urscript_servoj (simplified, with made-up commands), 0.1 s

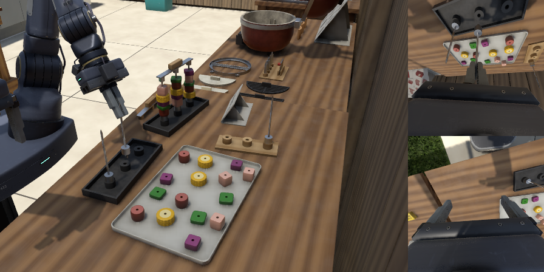R joints -10 12 7 90 -21 85 19, 422 -201 252, 0 0 -100, 0 100 0, 110. L joints -28 6 -4 121 -44 33 38, 446 111 186, 56 -13 -82, 23 97 0, 4. Torso joints 458. Base. Camera 1011 -494 627, -41 74 -54, 88 48 0
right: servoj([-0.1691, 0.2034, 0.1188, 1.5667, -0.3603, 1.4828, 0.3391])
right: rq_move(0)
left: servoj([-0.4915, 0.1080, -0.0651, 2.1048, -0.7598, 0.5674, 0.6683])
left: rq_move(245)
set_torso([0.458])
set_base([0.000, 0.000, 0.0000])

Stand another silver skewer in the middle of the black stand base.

left: servoj([-0.4976, 0.1001, -0.0751, 2.1602, -0.8137, 0.5316, 0.7288])
left: rq_move(254)
set_base([0.000, 0.000, -0.0003])
